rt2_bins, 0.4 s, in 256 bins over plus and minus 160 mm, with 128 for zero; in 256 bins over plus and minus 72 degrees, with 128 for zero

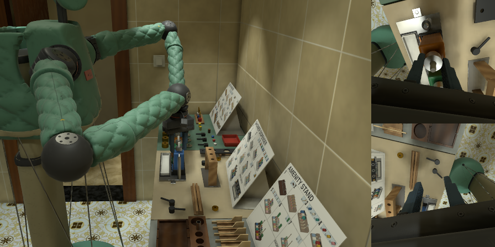R 541 -323 311, 0 0 -100, -90 -43 0, 41. L 551 189 158, 1 0 -100, 91 -41 0, 32. Base. Camera 516 -1446 835, 4 93 -35, 100 -4 1

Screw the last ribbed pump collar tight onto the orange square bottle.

0 128 128 128 128 128 128 160 128 128 128 128 128 45 255 128 128 128
